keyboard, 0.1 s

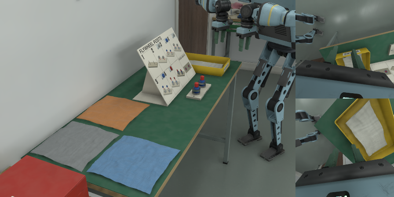R 413 579 1852, -4 100 -1, -80 -4 -60, 43. L 520 579 1698, -3 100 -2, -81 -4 -59, 43. Base. Camera 721, -2 46 89, 100 4 0

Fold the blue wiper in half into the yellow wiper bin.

R> d8 s1 e1 l1 L> d5 s4 e1 l1
